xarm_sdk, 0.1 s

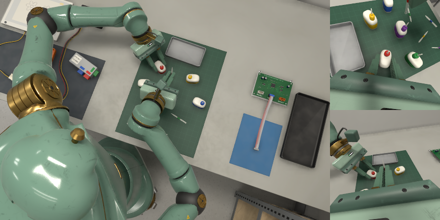R 458 195 122, 69 53 -49, 67 -73 14, 4. L 453 280 26, 12 -60 -80, -98 -20 1, 29. Camera 323 -50 985, 8 17 -98, 89 -45 -1
right.set_servo_cartesian([457.8, 195.4, 122.1, 164.1, -59.3, 56.1])
right.set_gripper_position(29)
left.set_servo_cartesian([453.1, 280.5, 26.4, 179.5, -37.3, -77.9])
left.set_gripper_position(224)

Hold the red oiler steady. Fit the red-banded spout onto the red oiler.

right.set_servo_cartesian([453.8, 220.6, 120.0, 164.7, -68.3, 54.6])
right.set_gripper_position(4)
left.set_servo_cartesian([453.2, 280.3, 26.3, 179.5, -37.4, -77.9])
left.set_gripper_position(197)
